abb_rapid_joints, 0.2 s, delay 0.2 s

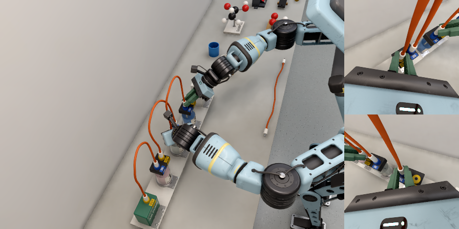R joints 115 -10 -91 51 -116 42 34, 682 187 186, 60 49 -63, 62 -78 -2, 14. L joints 118 58 -94 77 -67 45 -34, 676 346 183, 55 -47 -69, -68 -73 -5, 14. Torso joints 404. Base. Camera 292 925 1103, 35 -55 -76, -91 -41 -12
T_ROB_R: MoveAbsJ [115.0,-9.7,-91.1,51.1,-115.5,42.5,34.4], vmax, fine, tool0;
T_ROB_R: g_MoveTo 14.1;
T_ROB_L: MoveAbsJ [117.9,57.8,-93.8,77.1,-67.3,45.3,-33.8], vmax, fine, tool0;
T_ROB_L: g_MoveTo 13.9;
Set_torso [404.4];
Set_base [0.0,0.0,0.0];

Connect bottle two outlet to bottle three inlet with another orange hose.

T_ROB_R: MoveAbsJ [113.1,-12.2,-91.3,45.7,-112.0,43.5,29.4], vmax, fine, tool0;
T_ROB_R: g_MoveTo 0.0;
T_ROB_L: MoveAbsJ [117.5,57.6,-93.4,76.6,-66.9,46.1,-34.2], vmax, fine, tool0;
T_ROB_L: g_MoveTo 0.0;
Set_torso [402.5];
